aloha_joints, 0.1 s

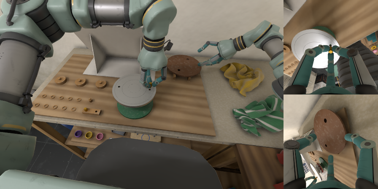R joints 84 29 -73 33 -92 90 -64, 718 -238 961, 26 63 -73, -73 -37 -58, 84, tips 0 -50 146, 43 25 146, -43 25 146. L joints 106 18 -92 103 -110 109 -46, 443 23 1018, 0 0 -100, -9 -100 0, 9, tips 0 13 146, 11 -6 147, -11 -6 146. Torso joints 327. Base. Head 8 50. Camera 103 9 1357, 63 9 -77, 14 -99 0
[1.850, 0.307, -1.598, 1.790, -1.914, 1.909, -0.794, 0.07, 0.000, 0.013, 0.146, 0.011, -0.006, 0.147, -0.011, -0.006, 0.146, 1.471, 0.509, -1.267, 0.574, -1.604, 1.577, -1.112, 0.59, 0.000, -0.050, 0.146, 0.043, 0.025, 0.146, -0.043, 0.025, 0.146, 0.327, 0.000, 0.000, 0.000, 0.140, 0.874]

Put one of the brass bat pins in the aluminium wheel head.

[1.834, 0.310, -1.605, 1.797, -1.926, 1.896, -0.785, 0.00, 0.000, 0.006, 0.143, 0.003, 0.000, 0.142, -0.003, -0.002, 0.142, 1.471, 0.509, -1.267, 0.575, -1.604, 1.577, -1.112, 0.59, 0.000, -0.051, 0.146, 0.043, 0.025, 0.146, -0.044, 0.025, 0.146, 0.327, 0.000, 0.000, 0.000, 0.139, 0.874]
